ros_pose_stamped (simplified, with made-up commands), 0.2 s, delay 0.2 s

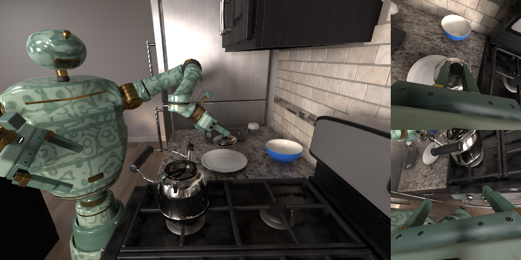R 433 -97 1136, 17 73 -66, 82 -47 -31, 110. L 501 396 1088, 45 66 -60, 83 -56 1, 25. Camera 919 -151 1362, -68 64 -36, 70 72 -5
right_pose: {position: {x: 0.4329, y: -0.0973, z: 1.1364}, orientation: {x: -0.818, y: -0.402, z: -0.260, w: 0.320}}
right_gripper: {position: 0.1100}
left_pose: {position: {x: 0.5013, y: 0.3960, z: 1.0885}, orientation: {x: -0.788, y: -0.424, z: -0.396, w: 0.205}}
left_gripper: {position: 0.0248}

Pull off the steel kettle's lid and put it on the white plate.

right_pose: {position: {x: 0.4330, y: -0.0975, z: 1.1361}, orientation: {x: -0.818, y: -0.401, z: -0.260, w: 0.320}}
left_pose: {position: {x: 0.4684, y: 0.4345, z: 1.0365}, orientation: {x: -0.732, y: -0.516, z: -0.366, w: 0.252}}
left_gripper: {position: 0.0000}
